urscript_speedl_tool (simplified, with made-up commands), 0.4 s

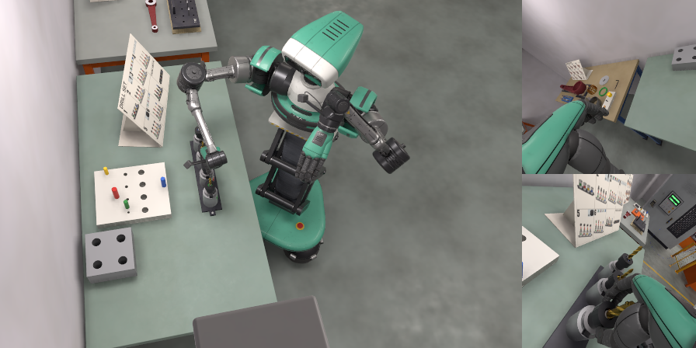R -89 1689 1066, -1 100 0, -27 0 96, 35, tips 15 21 124, 24 71 126, 6 71 125, -10 43 56, -22 42 51. L 246 1294 846, 0 100 0, 47 0 88, 96, tips 15 12 123, 21 -106 124, 4 -106 125, -13 -107 122, -28 -104 102. Base. Camera 1834, 7 85 52, 100 -8 0

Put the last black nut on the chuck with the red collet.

right: speedl(in_tool([0.000, -0.001, 0.001, 0.01, 0.00, 2.06]), a=5)
right: rq_move(203)
right: set_thumb([0.000, 0.000, 0.000])
right: set_index([0.000, 0.000, 0.000])
right: set_middle([0.000, 0.000, 0.000])
right: set_ring([0.000, 0.000, 0.000])
right: set_little([0.000, 0.000, 0.000])
left: speedl(in_tool([0.000, 0.000, 0.000, 0.00, 0.00, 0.00]), a=5)
left: rq_move(0)
left: set_thumb([0.000, 0.000, 0.000])
left: set_index([0.000, 0.000, 0.000])
left: set_middle([0.000, 0.000, 0.000])
left: set_ring([0.000, 0.000, 0.000])
left: set_little([0.000, 0.000, 0.000])
set_base([0.000, 0.000, 0.000])
